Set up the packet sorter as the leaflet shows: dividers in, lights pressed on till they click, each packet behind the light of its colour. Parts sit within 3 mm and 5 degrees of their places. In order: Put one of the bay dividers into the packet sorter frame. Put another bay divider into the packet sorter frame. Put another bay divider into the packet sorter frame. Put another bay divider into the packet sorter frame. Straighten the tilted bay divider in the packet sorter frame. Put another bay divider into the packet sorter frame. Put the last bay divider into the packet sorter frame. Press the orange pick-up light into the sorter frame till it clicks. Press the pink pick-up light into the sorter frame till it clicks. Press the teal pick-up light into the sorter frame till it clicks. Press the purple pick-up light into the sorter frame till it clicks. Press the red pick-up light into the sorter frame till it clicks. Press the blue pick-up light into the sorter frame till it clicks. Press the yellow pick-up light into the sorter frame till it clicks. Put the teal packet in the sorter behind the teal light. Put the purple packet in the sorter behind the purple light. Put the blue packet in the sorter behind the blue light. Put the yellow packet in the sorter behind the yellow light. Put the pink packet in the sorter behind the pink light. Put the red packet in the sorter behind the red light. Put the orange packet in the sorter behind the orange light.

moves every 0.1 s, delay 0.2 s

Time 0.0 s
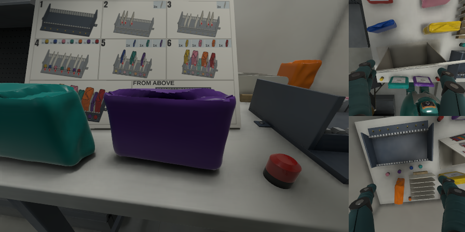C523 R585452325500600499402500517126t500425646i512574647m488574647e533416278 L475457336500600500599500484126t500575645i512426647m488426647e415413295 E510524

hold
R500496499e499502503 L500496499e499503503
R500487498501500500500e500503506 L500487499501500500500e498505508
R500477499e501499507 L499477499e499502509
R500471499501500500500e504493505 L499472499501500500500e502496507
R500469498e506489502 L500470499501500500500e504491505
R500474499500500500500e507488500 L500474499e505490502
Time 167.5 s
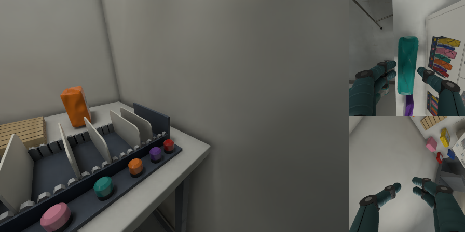C523 R444389326416551519502537407023t500479645i512519646m488520647e494402255 L382527181499600500428499570043t500531645i512471647m488471647e415443118 E455524

Lt500499500i500501500m500501500
Lt500490497i500507498m500507498
Lt500481493i500514496m500514496
Lt500477492i500517495m500517495
L500497500t500479492
L500483500t500478491i500518494m500518494
L500466500
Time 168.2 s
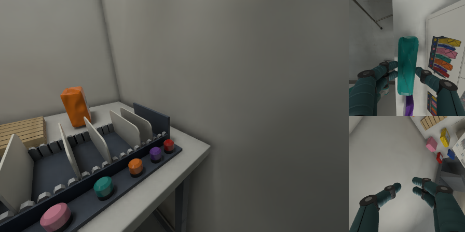C523 R444389326416551519502537407023t500479645i512519646m488520647e494402255 L382527181499600500428499570033t500525645i512475646m488474646e415442118 E455524

L500449500e509502492
L501440502499501500500e505503495
L506441510499504499500e496501503
L512449520499508499500
L520467537500514500500
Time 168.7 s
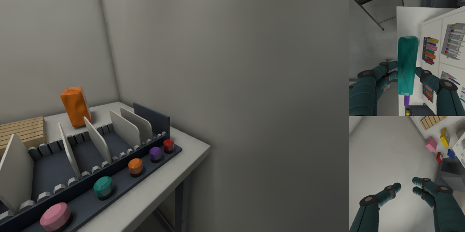C523 R444389326416551519502537407023t500479645i512519646m488520647e494402255 L383504182499600500429499571033t500525644i512475646m488474646e418443115 E455524

L528487550500518500500
L532499555499520500500
L532503556500521500500
L532505556500521499500
L532505555500521499500e473492557
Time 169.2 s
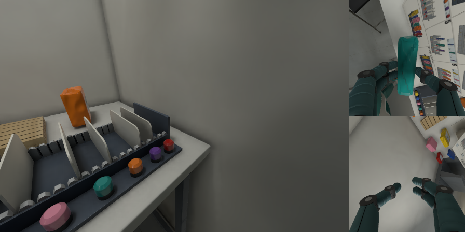C523 R444389326416551519502537407023t500479645i512519646m488520647e494402255 L396493205499600499453500588033t500525644i512475646m488474646e406440128 E455524

L531504555500521500500e478491561
L531503556500520500500e483491564
L532503556501520499500
L532504556501521500500
L532505555500521500500
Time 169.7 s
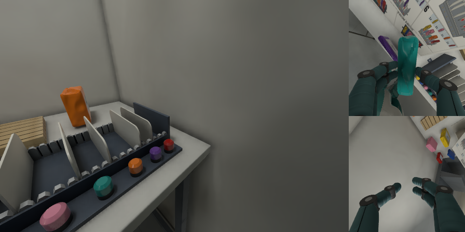C523 R444389326416551519502537407023t500479645i512519646m488520647e494402255 L413495235499600499490501599033t500525644i512475646m488474646e392436160 E455524

L531504556500521500500
L532503556501521499500e512502564
L532504556501521499500e518501561
L532504555501521500500
L532503555501520500500
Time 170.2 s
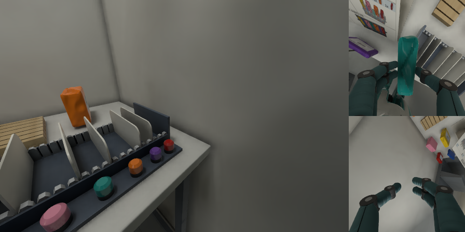C523 R444389326416551519502537407023t500479645i512519646m488520647e494402255 L430498266500600499529501596033t500525644i512475646m488474646e393436197 E455524

L531504556500520500500
L530504554500520500500
L524506543501516500500
L516507529502511500500
L507505514501506500500
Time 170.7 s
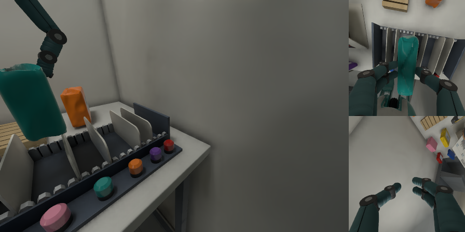C523 R444389326416551519502537407023t500479645i512519646m488520647e494402255 L447501295500600498562502578033t500525644i512475646m488474646e409440228 E455524

L502502504
L499500501
hold
hold
hold
hold
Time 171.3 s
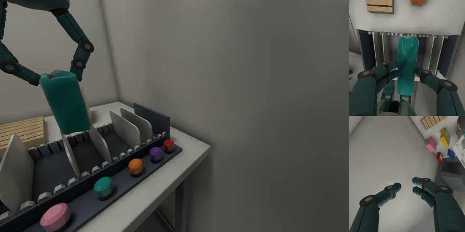C523 R444389326416551519502537407023t500479645i512519646m488520647e494402255 L450503301499600499568501573033t500525644i512475646m488474646e415443235 E455524

E508500
E531500
E564500
E595500
E614500
E615500
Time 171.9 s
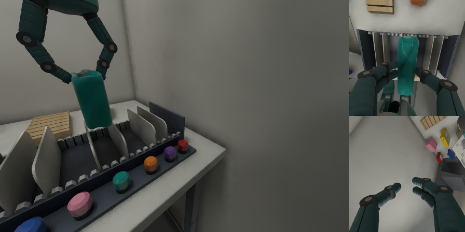C523 R461389333420551532487537408023t500479645i512519646m488520647e498402255 L462503308499600499579501562033t500525644i512475646m488474646e417443248 E464524

E597500
E564500
hold
hold
hold
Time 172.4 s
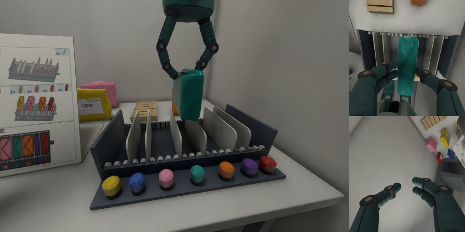C523 R518389339446551567444537426023t500479645i512519646m488520647e512402252 L506503315499600500599501515033t500525644i512475646m488474646e438443286 E494524

hold
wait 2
L500506500500500499500
L500512500
L499518500
L500522500
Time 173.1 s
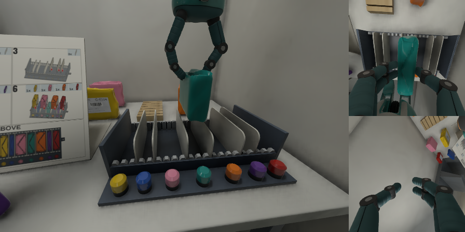C523 R521389338448551568442537428023t500479645i512519646m488520647e513402252 L509504315500600500599500513033t500525644i512475646m488474646e439443288 E495524

L500525500
L500524499
L501521499
L500519501501499500500t500479492i500519494m500519494
L499515505
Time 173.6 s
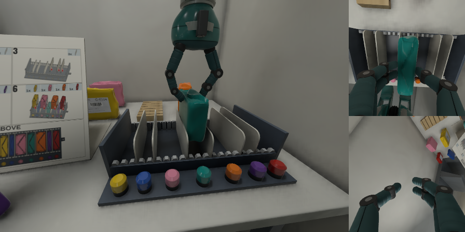C523 R521389338448551568442537428023t500479645i512519646m488520647e513402252 L509516315500600500599500513033t500525644i512475646m488474646e439450289 E495524

L499510507
L500505506
L500502504
hold
hold
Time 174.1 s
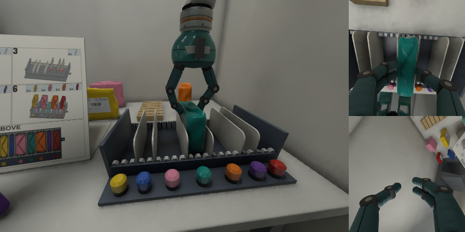C523 R521389338448551568442537428023t500479645i512519646m488520647e513402252 L508523317500600500599500513033t500525644i512475646m488474646e440454290 E495524

hold
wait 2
L500503495502500500500e498496500
L501506491503501500500
L501506492
L501504496
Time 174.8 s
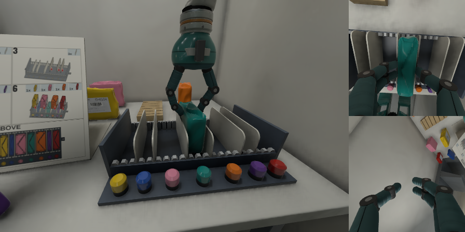C523 R521389338448551568442537428023t500479645i512519646m488520647e513402252 L509524316500600502599500513033t500525644i512475646m488474646e440453290 E495524

L500504499
L500504500
hold
hold
hold
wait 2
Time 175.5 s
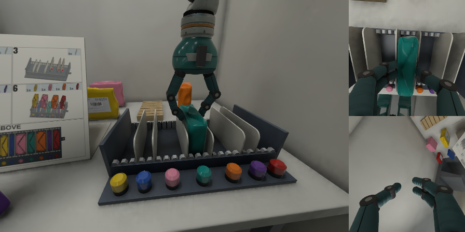C523 R521389338448551568442537428023t500479645i512519646m488520647e513402252 L509526315500600503599500513033t500525644i512475646m488474646e439454290 E495524

Lt500489497i500510498m500510498
L500502500t500499500i500501500m500501500
Lt500501500i500499500m500499500
Lt500502500i500497500m500497500
Lt500503500i500497500m500497500
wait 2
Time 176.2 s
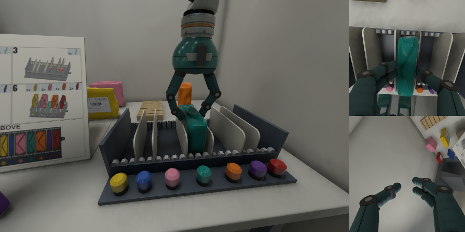C523 R521389338448551568442537428023t500479645i512519646m488520647e513402252 L509525315500600503599500513037t500527645i512473646m488472646e439453290 E495524

Li500498500m500498500
Li500498500
hold
Lm500498501
Li500498501
Lm500497501
hold
L498500500500499500500i500498500
L495488498500498500500
L490473495500496500500t500501500i500499500m500500501
L477466488500489500500m500501500
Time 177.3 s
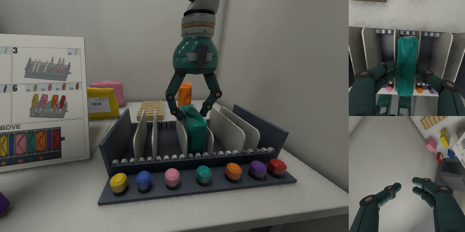C523 R521389338448551568442537428023t500479645i512519646m488520647e513402252 L509525315500600503599500513042t500529645i512470647m488470646e439453290 E495524

L462469481499481500500i500501500
L450480477499476499500t500501501
L446491475499474499500
L444499473499473500500t500501500e445489477
L444502473499473500500t500501500e447491473
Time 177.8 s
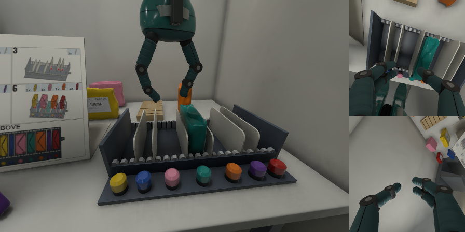C523 R521389338448551568442537428023t500479645i512519646m488520647e513402252 L494511307500600503593499538044t500530645i512469647m488470647e422444285 E495524

L445502473499473500500e448494469
L444504473499473500500e449497464
L444502474499474500500e451496458
L445503473499474500500
L445504473498473500500
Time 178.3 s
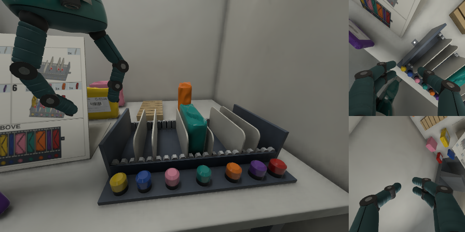C523 R521389338448551568442537427023t500479645i512519646m488520647e513402252 L464511293500600502563498578045t500531645i512470647m488470646e393440269 E495524

L445502474499473500500
L445502474499474500500
L448503475499475500500
L458505480499479500500
L471507486499486501500
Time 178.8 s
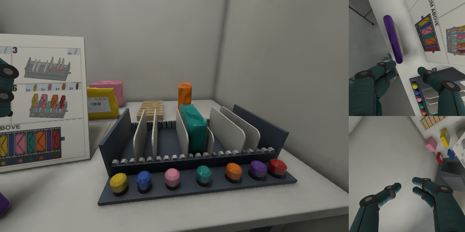C523 R521389338448551568442537427023t500479645i512519646m488520647e513402252 L434513278501600501518499598045t500531646i512470647m488470646e370440239 E495524

L485506493499493501500
hold
L500501500
L500500500500500500500
L500500500
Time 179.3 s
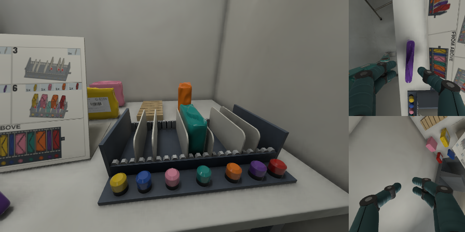C523 R521389338448551568442537428023t500479645i512519646m488520647e513402252 L420515272500600500495500600045t500531646i512470647m488470646e365441222 E495524

hold
hold
L503507503t500496500i500504500m500504500
L505515505i500503500m500502500
L506519505t500489497i500508498m500508498
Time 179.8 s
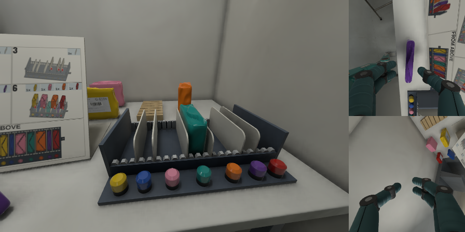C523 R521389338448551568442537428023t500479645i512519646m488520647e513402252 L420515272500600500495500600044t500531646i512470647m488470646e365442223 E495524

L505519504501499500500t500497500i500502500m500502500
L502519503t500491498i500507499m500508499
L501517501t500503501i500499501m500499501e502503508
L500510500500500500500e502500505
Lm500497501
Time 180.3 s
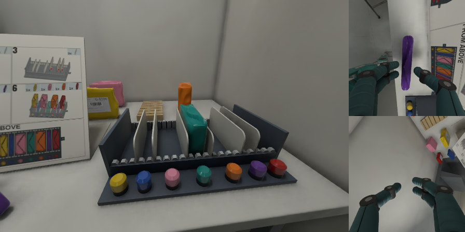C523 R521389338448551568442537428023t500479645i512519646m488520647e513402252 L422526274500600501494499600027t500521644i512477646m488477646e366444229 E495524

hold
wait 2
L500500500t500493500i500508500m500509500
L500501500t500489500i500512500m500512500
Lt500497500i500501500m500501500
Lt500495499i500505499m500505499
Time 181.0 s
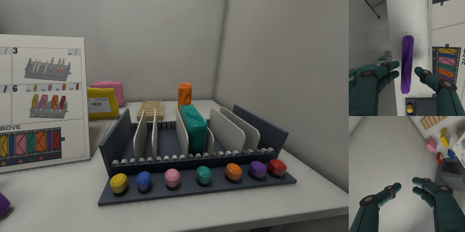C523 R521389338448551568442537428023t500479645i512519646m488520647e513402252 L422527274500600501494499600027t500523645i512478647m488478647e366444230 E495524

Lt500489496i500509497m500509497
Lt500483493i500515495m500515495
Li500513495
Lt500483493i500514495m500514495
hold
L500497500
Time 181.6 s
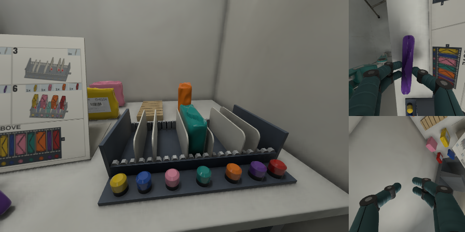C523 R521389338448551568442537428023t500479645i512519646m488520647e513402252 L422528274500600501494499600018t500518645i512483646m488483647e366445230 E495524

L501485500
L503470501500501500500
L512457504500505501500
L522452509500509501500
L534457514499513500500
L544466517499517500500e524484545
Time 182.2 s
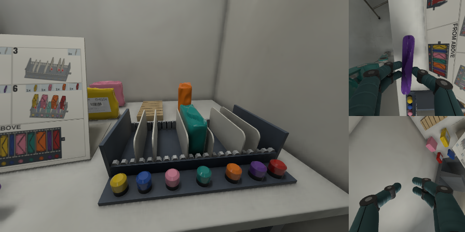C523 R521389338448551568442537428023t500479645i512519646m488520647e513402252 L425516275500600501497499600017t500518645i512483646m488483646e367442230 E495524

L550475519500519501500e532484552
L553482520500520501500e538487553
L555488521499521500500e541491550
L555491522500521500500
L555492522500521500500
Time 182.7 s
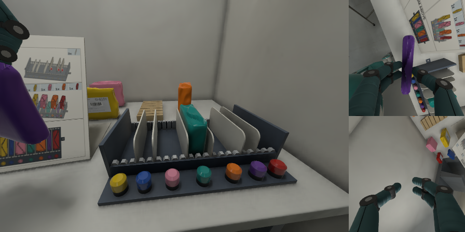C523 R521389338448551568442537428023t500479645i512519646m488520647e513402252 L448499284499600500528500596017t500518645i512483646m488483646e381434253 E495524

L555493521500522500500
L556493521500522499500
L556493522500521499500e553498526
L556493522500521500500
L556493521501521500500
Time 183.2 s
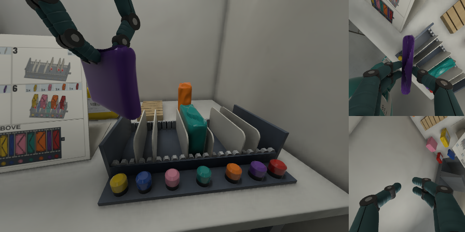C523 R521389338448551568442537428023t500479645i512519646m488520647e513402252 L478495296498600500564501577017t500518645i512483646m488483646e407433276 E495524

L556493521501521500500
L555493522500522500500
L556495522500522500500
L556499522500521499500
L552510521501520499500
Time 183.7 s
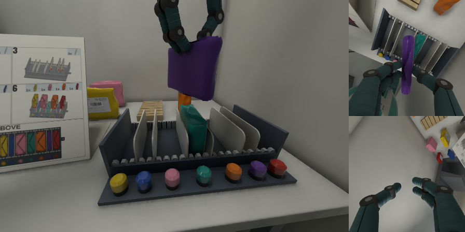C523 R521389338448551568442537428023t500479645i512519646m488520647e513402252 L508491308498600500589502546017t500518645i512483646m488483647e439434285 E495524

L546521519501518499500
L530527513501512500500
L514527507501505500500
L504518503
L500507501
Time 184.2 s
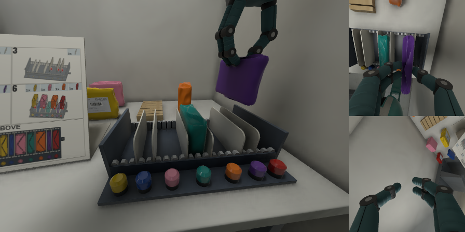C523 R521389338448551568442537428023t500479645i512519646m488520647e513402252 L533498317497600499599503514017t500518645i512483646m488483646e468443283 E495524

hold
hold
hold
L500500500
hold
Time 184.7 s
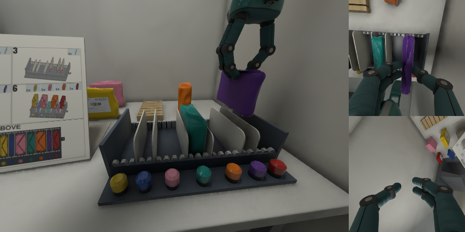C523 R521389338448551568442537428023t500479645i512519646m488520647e513402252 L534503318498600500599502513017t500518645i512483646m488483646e469446284 E495524

hold
L500505497
L500510495
L500510497
L500506499
L500510499499501499500
L500517499
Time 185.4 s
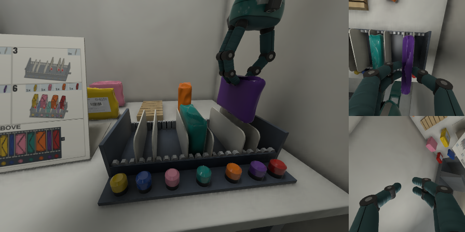C523 R521389338448551568442537428023t500479645i512519646m488520647e513402252 L535506317498600501599502513017t500518645i512483646m488483647e468447284 E495524

L500523500500500500500
L500524500
L500522500
L500518501
L499514505
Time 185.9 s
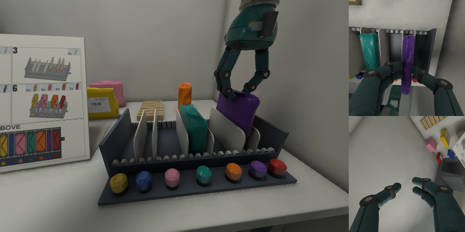C523 R521389338448551568442537428023t500479645i512519646m488520647e513402252 L535516316498600500599502512017t500518645i512483646m488483646e468452285 E495524

L499510507
L499506506
L500503503
L500500502
hold
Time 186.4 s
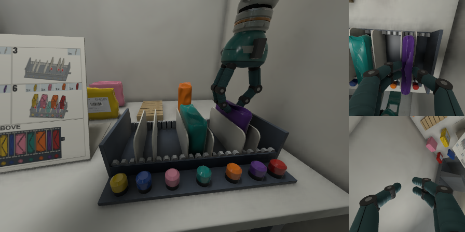C523 R521389338448551568442537428023t500479645i512519646m488520647e513402252 L534523319498600500599502512017t500518645i512483646m488483646e468456286 E495524

hold
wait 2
L500503496501500500500
L500507493502500500500
L500508494
L501506497
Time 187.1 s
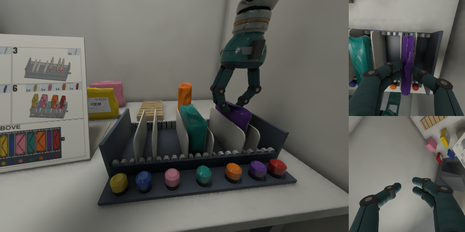C523 R521389338448551568442537428023t500479645i512519646m488520647e513402252 L534523318498600500599502512017t500518645i512483646m488483646e468457286 E495524

L500504499
L500503499
hold
hold
hold
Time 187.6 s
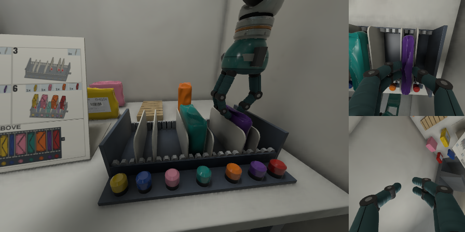C523 R521389338448551568442537428023t500479645i512519646m488520647e513402252 L534526317498600502599501513017t500518645i512483646m488483646e467457286 E495524

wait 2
Lt500491497i500507498m500507498
Lt500501500i500501500m500501500
Lt500501500i500498500m500499500
Lt500502500i500497500m500497500
Lt500502499i500496500m500496500
hold
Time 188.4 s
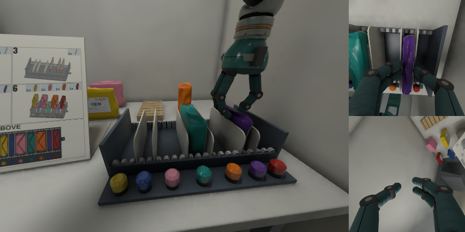C523 R521389338448551568442537428023t500479645i512519646m488520647e513402252 L534526317498600502599502512021t500521645i512483646m488483646e467457286 E495524

Li500497501m500497501
Lt500499500i500497501m500497501
Lt500499500i500497501m500497501
Li500496501m500496501
hold
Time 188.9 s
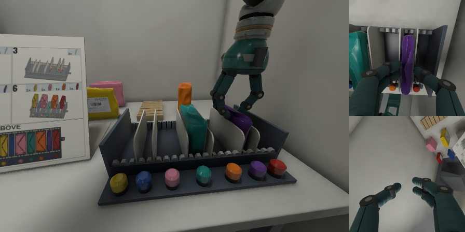C523 R521389338448551568442537428023t500479645i512519646m488520647e513402252 L534526317498600502599502512024t500522644i512480646m488481646e467457286 E495524

hold
L497485499t500504500i500495500m500492501
L491468497t500504501i500497500m500491502
L475459494t500504501m500496501
L458462490m500501500
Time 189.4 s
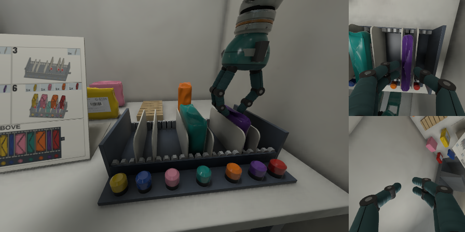C523 R521389338448551568442537428023t500479645i512519646m488520647e513402252 L533521316498600502599502512031t500523645i512476647m488475646e467456286 E495524

L444472488499500499500e438475504
L439484486t500501500
L447492487
L461495490498500500500
L479498495
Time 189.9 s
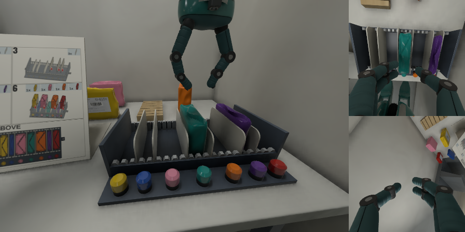C523 R521389338448551568442537428023t500479645i512519646m488520647e513402252 L509507311500600502599500512034t500526645i512475647m488474647e441443288 E495524

L493500498
hold
hold
hold
B500502497
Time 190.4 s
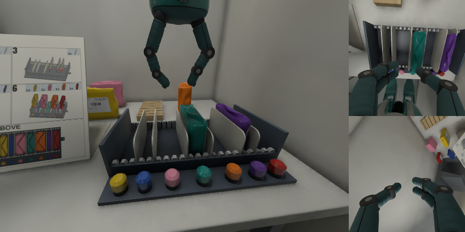C523 R521389338448551568442537428023t500479645i512519646m488520647e513402252 L501506308500600500599500512035t500527645i512475647m488475647e429442286 E495524

B500507492
B501512486
B501516481
B501520476
B502524471
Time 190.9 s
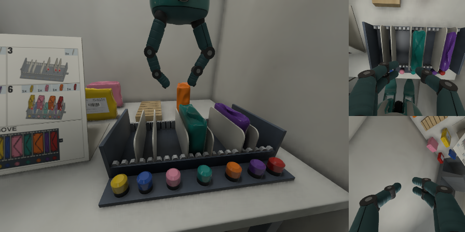C523 R521389338448551568442537428023t500479645i512519646m488520647e513402252 L501506308500600500599500512035t500527645i512475647m488475647e430442286 E495524

B502528467
B502531464
B503533461
B503535458
B503537456
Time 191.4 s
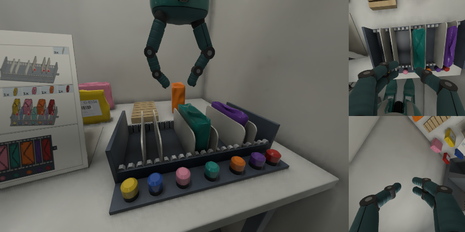C523 R521389338448551568442537428023t500479645i512519646m488520647e514402252 L501506308500600500599500512035t500527645i512475647m488475647e430442286 E495524

B504537455
B504537455
B503537455
B503536456
B503535459
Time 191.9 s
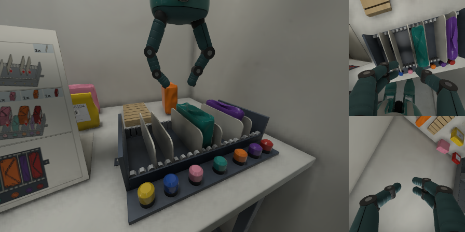C523 R521389338448551568442537428023t500479645i512519646m488520647e514402252 L501506308500600500599500512035t500527645i512475647m488475647e430442285 E495524

B503532462
B502529465
B502526468
B502523473
B501519478
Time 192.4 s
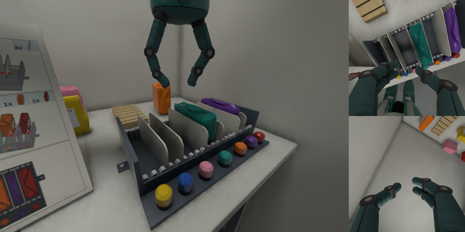C523 R521389338448551568442537428023t500479645i512519646m488520647e514402252 L501506308500600500599500512035t500527645i512475647m488475647e430442286 E495524

B501514483
B500509488
B500505494
hold
hold
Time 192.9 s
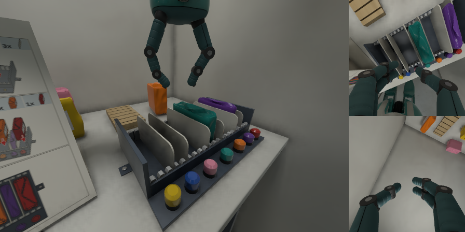C523 R521389338448551568442537428023t500479645i512519646m488520647e513402252 L501506308500600500599500512035t500527645i512475647m488475647e430442286 E495524

hold
L498500501
L487497504500503500500
L473494509500505500500
L458493514500508500500
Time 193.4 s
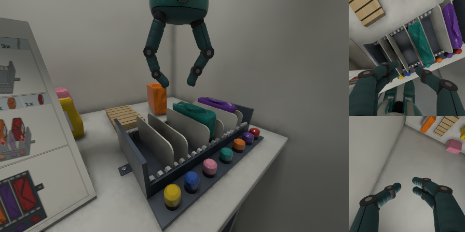C523 R521389338448551568442537428023t500479645i512519646m488520647e513402252 L500505309500600500599500512035t500527645i512475647m488475647e429442286 E495524

L447494516500510500500
L441495514500510500500
L440496510500509500500
L439498507500508500500e457500477
L439498506500508500500
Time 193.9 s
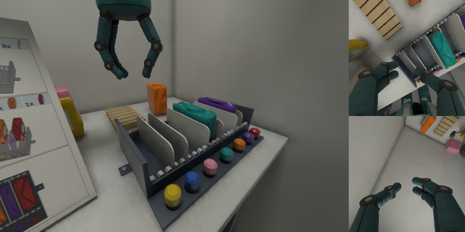C523 R521389338448551568442537428023t500479645i512519646m488520647e513402252 L474502316500600501600500496035t500527645i512475647m488475647e411443281 E495524

L439499504500508500500
L439500503499507500500
L439499504500507500500
L440499502500507501500
L440501496500508501500e474498469
